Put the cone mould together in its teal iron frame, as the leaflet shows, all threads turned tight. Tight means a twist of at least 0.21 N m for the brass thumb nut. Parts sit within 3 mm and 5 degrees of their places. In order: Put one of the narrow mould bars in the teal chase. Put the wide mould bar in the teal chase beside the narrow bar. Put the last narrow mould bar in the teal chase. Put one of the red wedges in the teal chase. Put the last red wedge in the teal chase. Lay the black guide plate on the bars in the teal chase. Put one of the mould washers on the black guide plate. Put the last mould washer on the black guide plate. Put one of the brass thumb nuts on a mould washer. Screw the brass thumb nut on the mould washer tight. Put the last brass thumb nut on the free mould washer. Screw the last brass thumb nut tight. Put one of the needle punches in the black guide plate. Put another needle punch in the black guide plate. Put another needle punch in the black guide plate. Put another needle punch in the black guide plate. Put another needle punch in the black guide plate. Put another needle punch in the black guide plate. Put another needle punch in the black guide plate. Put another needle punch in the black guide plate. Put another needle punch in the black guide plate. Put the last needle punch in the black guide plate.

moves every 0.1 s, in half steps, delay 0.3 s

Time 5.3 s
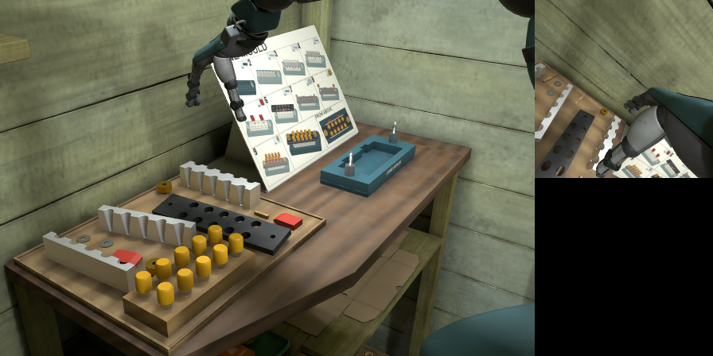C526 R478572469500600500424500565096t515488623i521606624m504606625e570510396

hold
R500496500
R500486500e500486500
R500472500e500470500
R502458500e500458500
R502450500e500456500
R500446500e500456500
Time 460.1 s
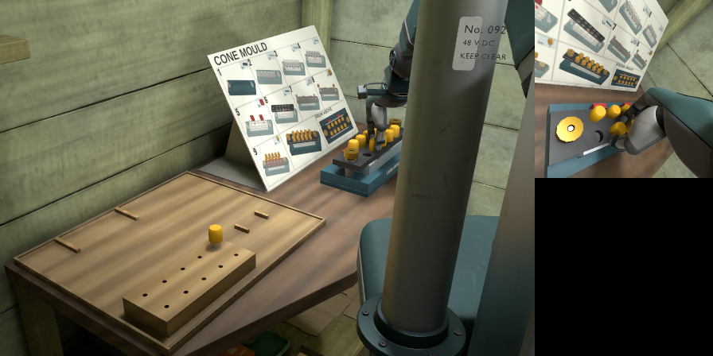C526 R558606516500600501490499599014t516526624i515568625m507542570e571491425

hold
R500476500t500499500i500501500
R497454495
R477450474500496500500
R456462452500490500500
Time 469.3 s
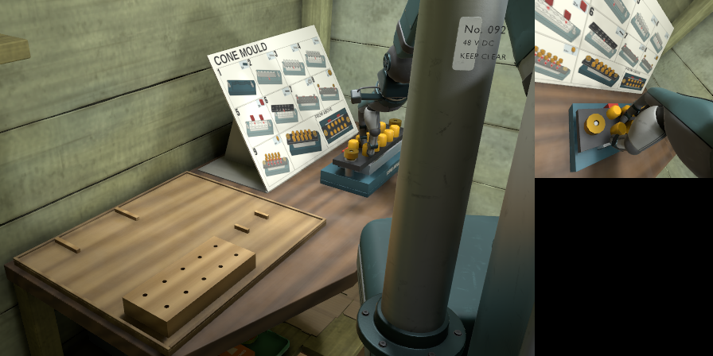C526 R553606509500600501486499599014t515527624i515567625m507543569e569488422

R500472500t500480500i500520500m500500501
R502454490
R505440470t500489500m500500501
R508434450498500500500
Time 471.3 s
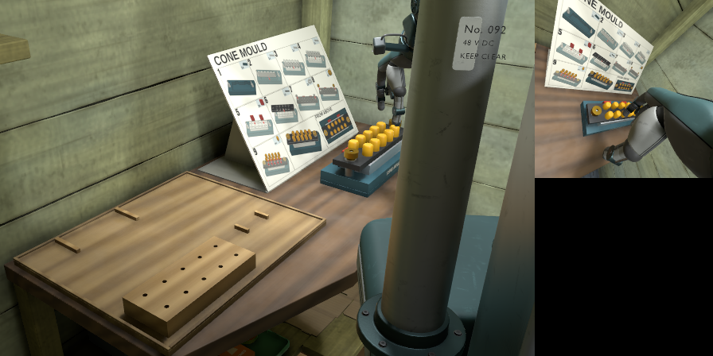C526 R557579487500600500486500599044t515506624i515587625m506543574e573470392

hold
hold
hold
hold
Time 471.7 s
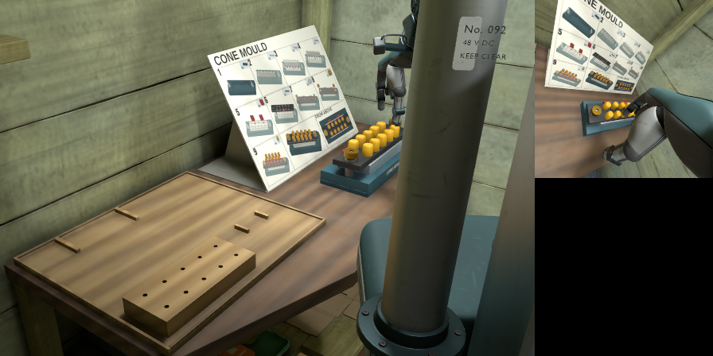C526 R557579487500600500486500599044t515506624i515587625m506543574e573470392

done
